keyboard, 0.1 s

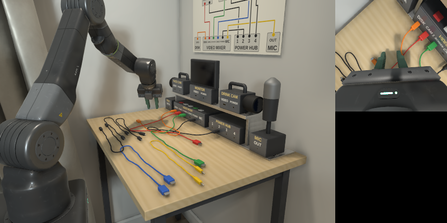R -81 297 1170, 7 89 45, 99 0 -14, 31. Base. Camera 375, -1 27 96, 100 3 0

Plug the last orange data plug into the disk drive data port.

> a9 r1 s7 q7
